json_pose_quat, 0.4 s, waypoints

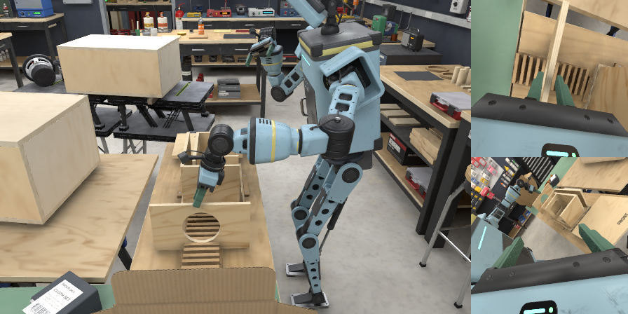R 293 -243 1215, 28 88 -38, 78 -44 -45, 110. L 510 580 993, 36 1 -93, 4 -100 1, 25. Base. Camera 399 1465 1606, 0 -88 -47, -100 0 0
{"right": {"position": [0.293, -0.243, 1.215], "rotation": [0.431, -0.772, -0.306, -0.353], "gripper": 0.110}, "left": {"position": [0.510, 0.580, 0.993], "rotation": [0.000, -0.983, -0.019, -0.181], "gripper": 0.025}, "base": [0.000, 0.000, 0.000]}

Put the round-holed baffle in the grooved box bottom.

{"left": {"position": [0.509, 0.579, 0.939], "rotation": [0.001, -0.983, -0.018, -0.182]}}
